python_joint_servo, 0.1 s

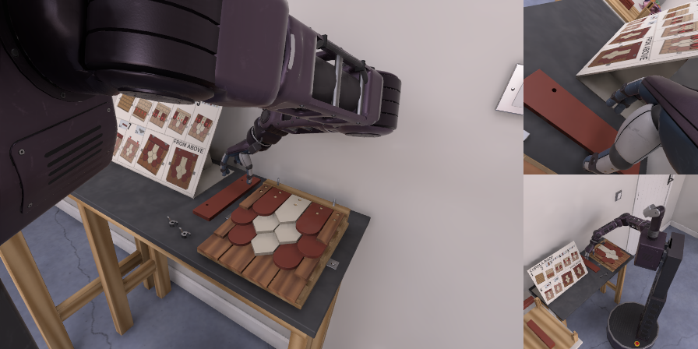R joints 67 45 -94 85 99 -36 -40, 507 -123 78, -1 1 -100, 39 92 0, 63, tips 12 1 104, 20 77 105, 5 76 105, -8 34 55, -18 32 50. Torso joints 768. Base. Camera -153 -272 475, 86 11 -50, 16 -98 6
arm.servo_j([1.161, 0.785, -1.646, 1.476, 1.735, -0.630, -0.691])
arm.gripper.move(0.063)
arm.move_thumb(0.012, 0.001, 0.104)
arm.move_index(0.020, 0.077, 0.105)
arm.move_middle(0.005, 0.076, 0.105)
arm.move_ring(-0.008, 0.034, 0.055)
arm.move_little(-0.018, 0.032, 0.050)
torso.move(0.768)
base.move(0.000, 0.000, 0.000)

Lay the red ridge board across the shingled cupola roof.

arm.servo_j([1.117, 0.692, -1.636, 1.368, 1.729, -0.605, -0.716])
arm.move_middle(0.005, 0.077, 0.105)
arm.move_ring(-0.008, 0.034, 0.056)
arm.move_little(-0.017, 0.032, 0.049)
